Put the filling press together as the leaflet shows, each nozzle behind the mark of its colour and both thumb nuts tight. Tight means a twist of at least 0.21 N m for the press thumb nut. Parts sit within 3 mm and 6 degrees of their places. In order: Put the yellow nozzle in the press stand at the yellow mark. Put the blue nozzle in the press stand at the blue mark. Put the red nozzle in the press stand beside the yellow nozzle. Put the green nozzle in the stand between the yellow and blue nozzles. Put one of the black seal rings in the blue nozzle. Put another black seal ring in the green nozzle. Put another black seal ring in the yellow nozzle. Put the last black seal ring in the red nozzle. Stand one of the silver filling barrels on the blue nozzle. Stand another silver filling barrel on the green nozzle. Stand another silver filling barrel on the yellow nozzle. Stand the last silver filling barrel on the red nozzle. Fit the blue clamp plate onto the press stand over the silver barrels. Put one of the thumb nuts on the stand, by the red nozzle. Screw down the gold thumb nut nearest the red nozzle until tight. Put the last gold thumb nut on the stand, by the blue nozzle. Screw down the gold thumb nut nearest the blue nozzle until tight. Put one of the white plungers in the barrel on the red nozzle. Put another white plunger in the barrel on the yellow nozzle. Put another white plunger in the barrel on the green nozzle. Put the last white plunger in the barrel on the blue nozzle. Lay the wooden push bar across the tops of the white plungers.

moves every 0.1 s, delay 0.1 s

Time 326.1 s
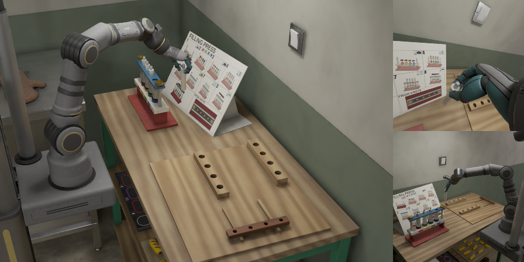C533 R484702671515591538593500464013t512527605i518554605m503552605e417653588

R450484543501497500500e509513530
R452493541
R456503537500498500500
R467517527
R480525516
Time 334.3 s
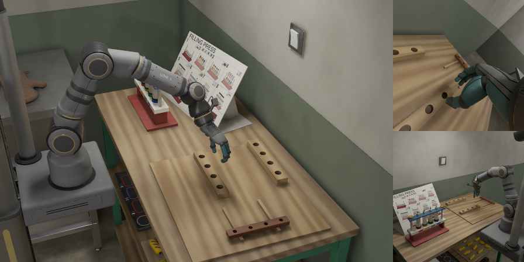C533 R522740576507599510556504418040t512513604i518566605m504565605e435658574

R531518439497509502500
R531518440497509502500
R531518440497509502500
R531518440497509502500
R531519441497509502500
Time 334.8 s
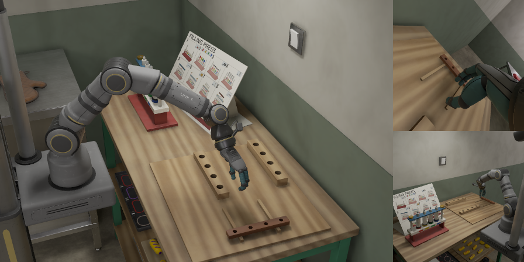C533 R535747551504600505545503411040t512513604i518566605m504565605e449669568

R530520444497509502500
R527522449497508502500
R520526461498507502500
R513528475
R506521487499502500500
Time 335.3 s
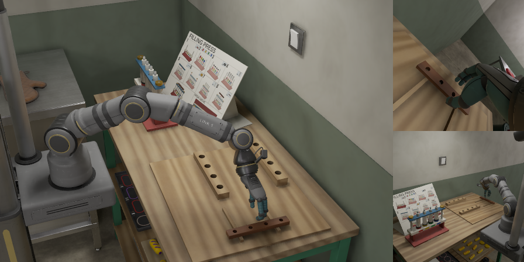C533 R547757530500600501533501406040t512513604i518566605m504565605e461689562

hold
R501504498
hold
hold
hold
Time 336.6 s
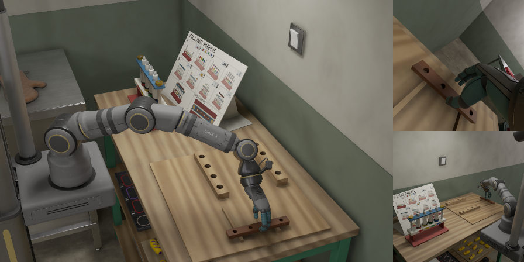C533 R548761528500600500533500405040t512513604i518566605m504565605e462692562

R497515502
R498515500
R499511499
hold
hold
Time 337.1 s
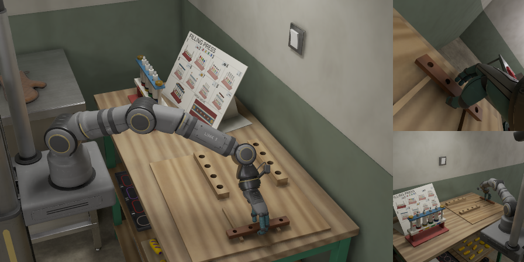C533 R547766529500600500533500405040t512513604i518566605m504565605e463693562

hold
Rt501503500i500497500m500498500
Rt501505500i500495500m500496500
Ri500495500
Rt500504500i500495500m500496500
Rt500503500i500495500m500496500
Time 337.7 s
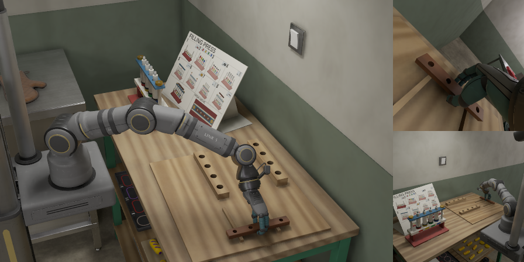C533 R547766529500600500533500405031t513517604i518560605m504561605e463693562

Rt500503500i500495500m500496500
Rt500503500i500495500m500496500
Rt500503500i500495500m500496500
Rt500499501i500499500m500496501
Rt500499500m500496500
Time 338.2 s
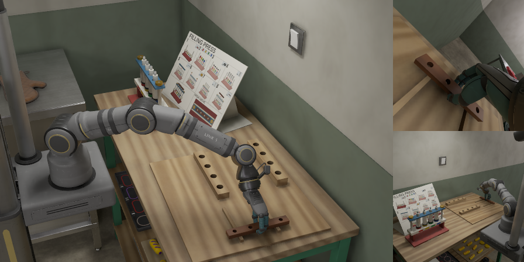C533 R547766529500600500533500405024t513519605i518555606m504556605e463693562

Rt500505499i499496499m499500500
Rt501514497i499491498m500499499
Rt502520495i499487496m500497498
Rt502520495m500495498
R499499499t502520494i500486495m500494497
R499491501i500485495m500494498e497492501
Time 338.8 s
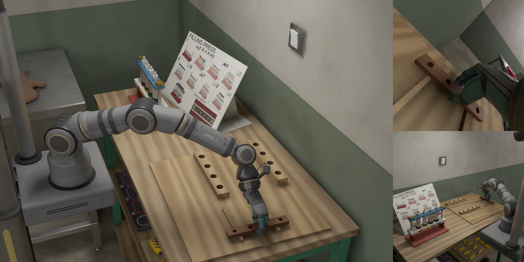C533 R547766529500600500533500405021t513521604i518554606m503555605e463693562

R497481505500498500500
R492473518500494500500
R486471532500490500500
R481473547500488500500
R477475554500486500500
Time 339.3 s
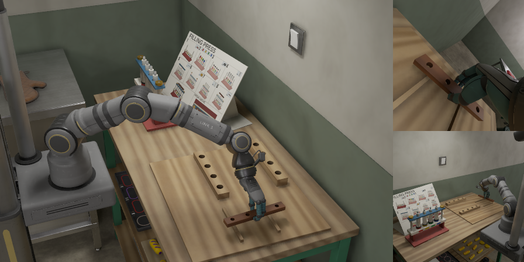C533 R543756538500600500541499409021t513521604i518554606m503555605e457680565

R475477558501486500500
R474478559501485500500
R474478559501485501500
R474479559500485501500
R475478559500485501500e473478513
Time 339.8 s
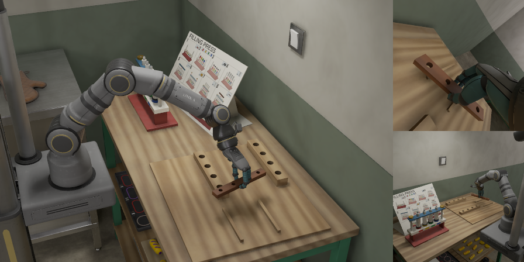C533 R533746564501600500560500420021t513521604i518554606m503555605e444665574

R475478559500485501500
R475478559501485501500
R474478559501485500500
R474479559500486500500
R474478559500486500500
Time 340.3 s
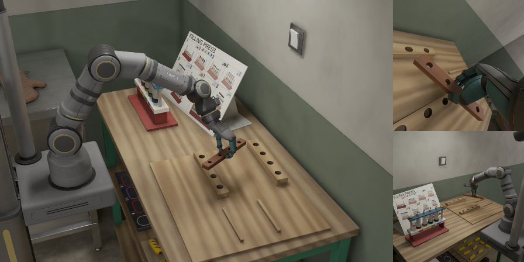C533 R522737590501600500576499435021t513521604i518554606m503555605e433657578

R475479559500485501500
R475478559500485501500
R474479559500485501500
R473479559501485500500
R472480558501485500500
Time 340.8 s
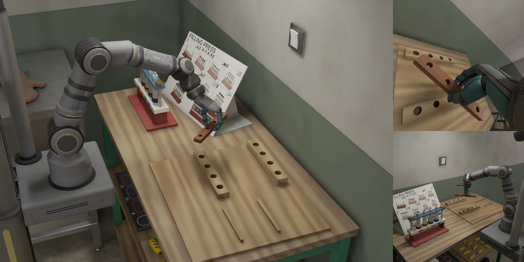C533 R511728616500600500588500453021t513521604i518554606m503555605e426654581

R472480558501485500500
R472480558500485500500
R472481559500485500500
R470482559500485500500
R470483558500485501500
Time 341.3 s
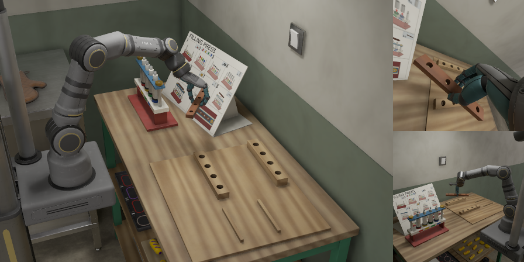C533 R500719642501600500597499474021t513521604i518554606m503555605e423654586

R469483557501485501500
R468484557501485500500
R466485557501485500500e509512523
R465486556500485500500
R464488555500485500500
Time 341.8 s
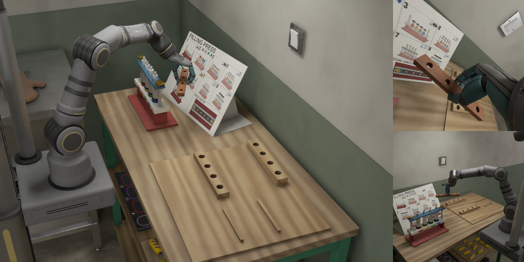C533 R486712667500600500600500496021t513521604i519554606m503555605e425657593

R463490555501485500500
R460493554501485500500
R458495553501485500500
R457496551501485500500
R456497550501485500500
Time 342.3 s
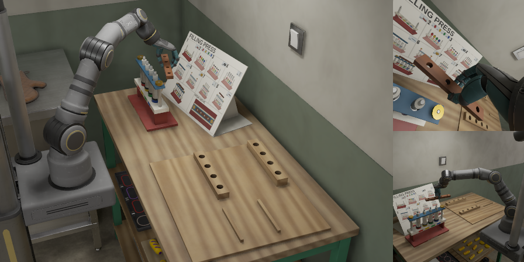C533 R469709691500600500598500518021t513521604i519554606m503555605e425663605

R458499548501486500500
R461503544500487500500
R470512533500489500500
R479519521501492500500
R488517509
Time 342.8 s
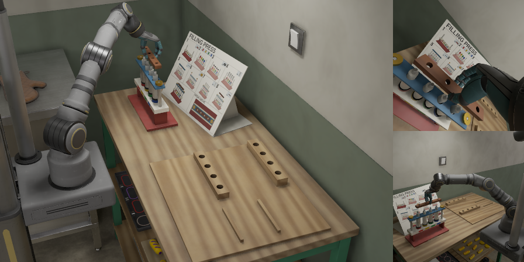C533 R455711709500600499594501535021t513521604i519554606m503555605e421673617

R494509502501498500500
hold
hold
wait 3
R499501495
R499500495
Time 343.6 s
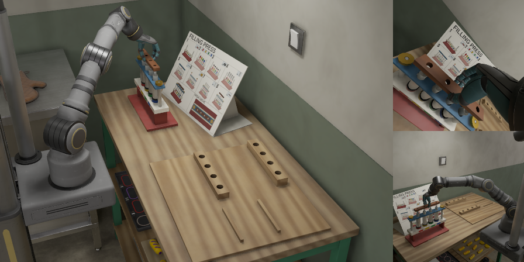C533 R453714711500600500593500537021t513521604i519554606m503555605e421673618

R499500495
hold
hold
R500502497501501500500
R500504497501502500500
R500506497
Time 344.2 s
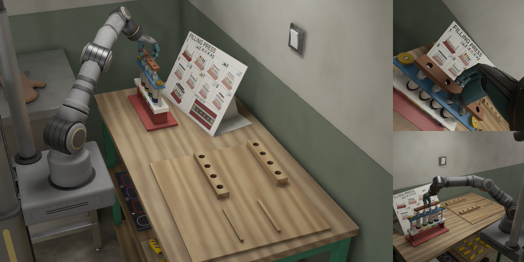C533 R454714710500600501593500536021t513521604i519554606m503555605e421673618

R500506497
hold
R500504497
R499505497
R499506496
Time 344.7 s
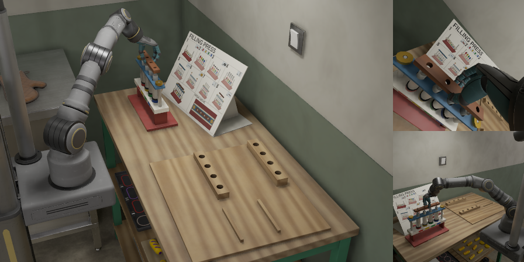C533 R454716711500600501594500535021t513521604i519554606m503555605e421673618

R499505496
hold
hold
hold
R499503497
R499505497
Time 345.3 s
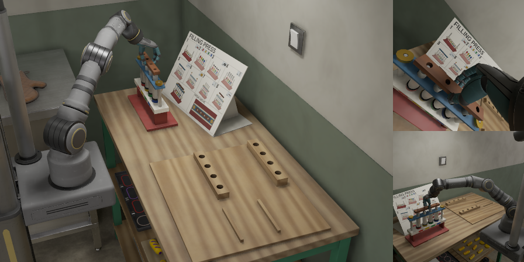C533 R454717711500600501594500535021t513521604i519554606m503555605e421673617

R499508497
R499508497
hold
hold
R499501496
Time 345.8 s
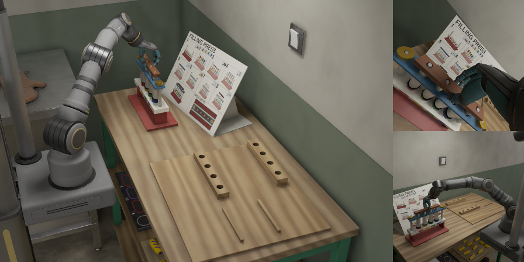C533 R454720711500600501594500535021t513521604i519554606m503555605e422673618

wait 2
R499500497
hold
Rt502510498i499493498m500497499
Rt500501500i500499500m500499500
Rt500499500i500501500m500501500
Rt500499500i500502500m500502500
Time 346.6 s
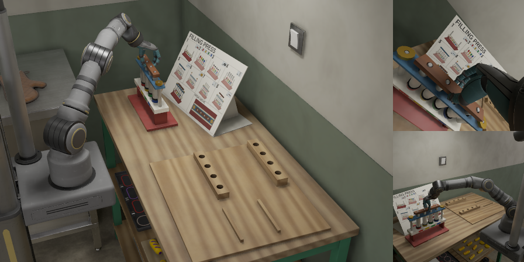C533 R454720711500600501594500535023t513519605i518555606m503556605e422673617

Rt500499500i500502500m500503500
Rt500498500i500503500m500503500
Rt500492500i500509500m500508500
Rt500492500i500511500m500509500
hold
Rm500504500
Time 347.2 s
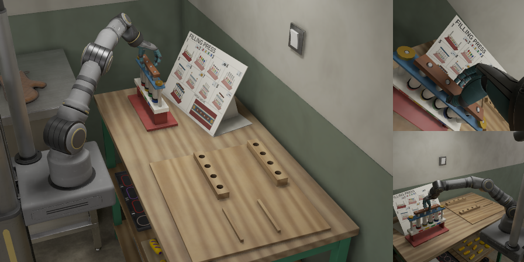C533 R454720711500600501594500535040t513512605i518566606m503565605e422673617

hold
hold
R498494496
R497482496i499500500
R494468495
R490457493
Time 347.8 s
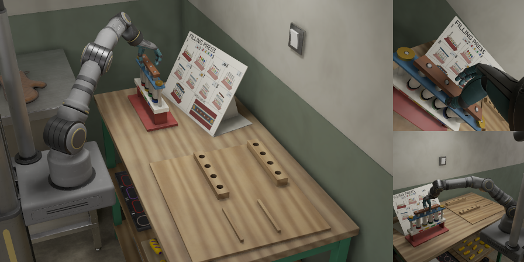C533 R453717710500600501594500535045t513511605i518568606m503568605e421673617

R485455490
R481458488t500501500
R482469489
hold
R495495494
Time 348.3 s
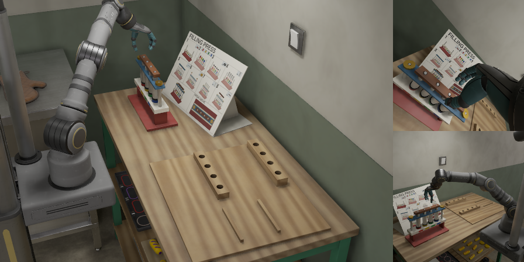C533 R447699708500600501594500535044t513511605i517568606m503568605e417670617

hold
hold
hold
hold
R499501496
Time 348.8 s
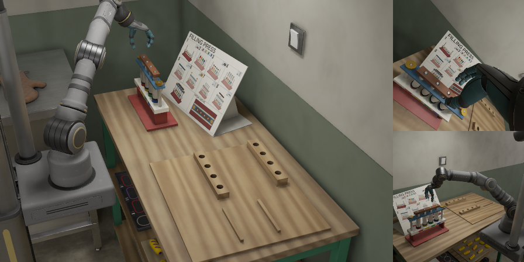C533 R447699708500600501594500535044t513511605i517568606m503568605e417670617

hold
hold
hold
hold
hold
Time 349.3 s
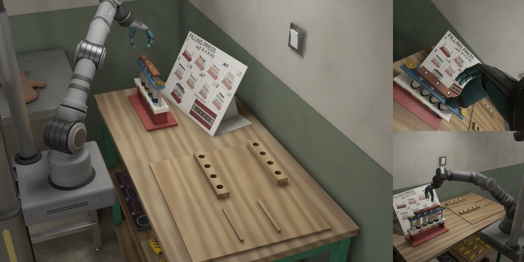C533 R447699708500600501594500535044t513511605i517568606m503568605e417670617

done
